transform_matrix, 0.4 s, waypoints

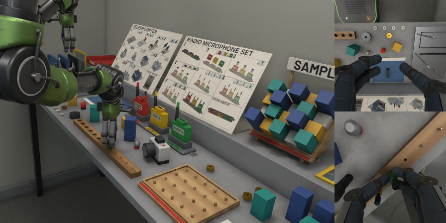R 299 -57 44, -4 -5 -100, -64 -77 7, 1, tips 0 -8 146, 12 12 147, -12 8 146. L 328 399 272, 0 0 -100, 11 99 0, 31, tips 0 25 145, 12 -23 147, -12 -24 146. Base. Camera -111 -848 501, 59 73 -36, 79 -60 8
right matrix: 0.768 -0.639 -0.044 0.299 -0.641 -0.766 -0.053 -0.057 0.000 0.069 -0.998 0.044; gripper: 0.001; thumb: 0.000 -0.008 0.146; index: 0.012 0.012 0.147; middle: -0.012 0.008 0.146
left matrix: -0.994 0.105 -0.004 0.328 0.105 0.994 -0.005 0.399 0.004 -0.005 -1.000 0.272; gripper: 0.031; thumb: 0.000 0.025 0.145; index: 0.012 -0.023 0.147; middle: -0.012 -0.024 0.146
base: 0.000 0.000 0.000

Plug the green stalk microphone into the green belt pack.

right matrix: 0.767 -0.640 -0.043 0.299 -0.641 -0.766 -0.051 -0.057 0.000 0.067 -0.998 0.074; gripper: 0.000; thumb: 0.000 -0.005 0.144; index: 0.012 0.007 0.146; middle: -0.012 0.006 0.146
left matrix: -0.994 0.105 -0.004 0.328 0.105 0.994 -0.005 0.399 0.003 -0.005 -1.000 0.272; thumb: 0.000 0.024 0.145; middle: -0.012 -0.023 0.146
base: 0.001 0.000 0.000
